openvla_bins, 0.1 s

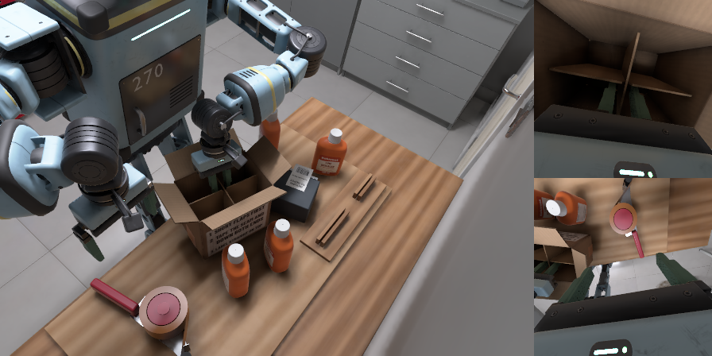R -253 93 673, -7 62 78, -59 60 -53, 110. L -117 27 962, 2 76 65, -85 36 -39, 24. Base. Camera 938, 8 -62 -78

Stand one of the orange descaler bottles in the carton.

128 128 128 128 128 128 255 130 118 116 128 127 128 56 128 128 128
